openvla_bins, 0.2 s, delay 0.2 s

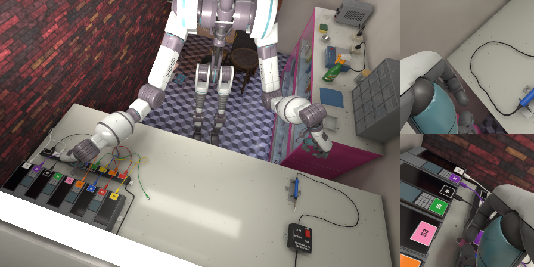R -652 174 1044, -17 57 81, -92 -38 8, 0, tips 26 43 134, 28 69 136, 9 56 78. L 567 98 1018, -4 50 87, -84 -48 24, 3, tips 24 -41 133, 27 -75 135, 9 -55 93. Base. Camera 1102, 5 -50 -86

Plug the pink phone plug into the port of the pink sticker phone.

139 103 141 130 114 104 0 128 130 127 128 126 127 128 128 129 128 128 128 128 128 128 6 128 128 128 128 128 128 128 128 128 128 128 128
